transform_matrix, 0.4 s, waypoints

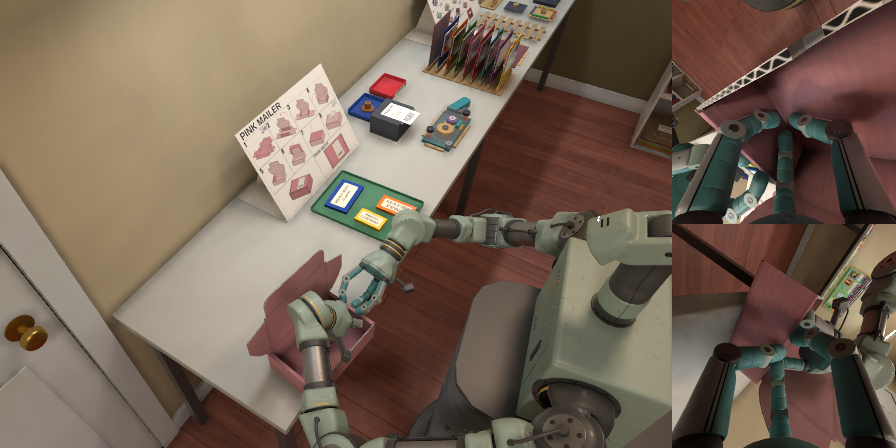R 485 -46 72, 27 88 -39, 11 38 92, 19, tips 0 -6 137, 21 4 146, -25 4 146. L 492 -18 25, -15 -50 -85, 24 82 -53, 14, tips 0 16 147, 12 -6 146, -15 -6 147. Base. Camera 270 568 1105, 26 -61 -75, -92 -39 0
right matrix: -0.956 0.114 0.270 0.485 0.293 0.376 0.879 -0.046 -0.002 0.919 -0.393 0.072; gripper: 0.019; thumb: 0.000 -0.006 0.137; index: 0.021 0.004 0.146; middle: -0.025 0.004 0.146
left matrix: -0.958 0.244 -0.147 0.492 0.285 0.815 -0.504 -0.018 -0.003 -0.525 -0.851 0.025; gripper: 0.014; thumb: 0.000 0.016 0.147; index: 0.012 -0.006 0.146; middle: -0.015 -0.006 0.147
base: 0.000 0.000 0.000

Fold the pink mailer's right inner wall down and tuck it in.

right matrix: -0.957 0.113 0.267 0.484 0.290 0.361 0.886 -0.041 0.004 0.925 -0.379 0.052; gripper: 0.026; thumb: 0.000 -0.021 0.146; index: 0.021 0.000 0.144; middle: -0.022 -0.001 0.144
left matrix: -0.957 0.247 -0.152 0.489 0.290 0.812 -0.506 -0.022 -0.002 -0.528 -0.849 0.025; gripper: 0.026; thumb: 0.000 0.015 0.146; index: 0.016 -0.018 0.149; middle: -0.017 -0.017 0.149
